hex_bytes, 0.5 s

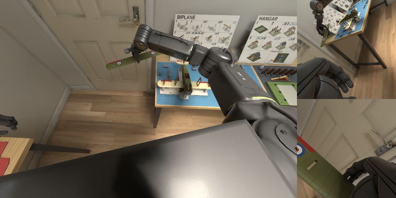R -69 440 506, 0 100 0, -39 0 92, 49, tips 13 10 105, 20 71 106, 5 71 105, -8 35 47, -18 35 43. L -490 382 83, 0 100 0, -74 0 -68, 14, tips 12 -26 104, 20 -53 105, 5 -53 105, -8 -34 55, -18 -33 50. Base. Head -12 62. Camera 1424, 0 88 47, 100 0 0

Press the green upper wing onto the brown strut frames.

4704FB8127F480B99793C800800800800800800800800800800800800800800800800800800800800800D51800800800800800800800800800800800800800800800800800800800800
